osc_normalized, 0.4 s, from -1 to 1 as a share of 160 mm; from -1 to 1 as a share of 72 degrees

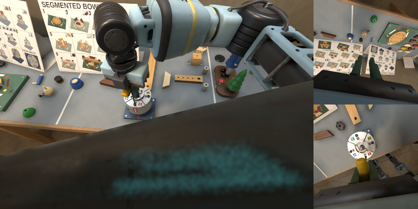R 371 -6 180, -1 -1 -100, -53 -85 1, 18. L 467 380 315, 58 -1 -82, 30 94 19, 21. Base. Head -15 60. Camera 107 -17 543, 48 -13 -87, -26 -97 0

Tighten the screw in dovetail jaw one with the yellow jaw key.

[0.001, 0.001, 0.001, 0.005, 0.001, 0.655, 1.00, 0.000, 0.000, 0.000, 0.000, 0.000, 0.000, 0.61, 0.000, 0.000, 0.000, 0.000, 0.000]
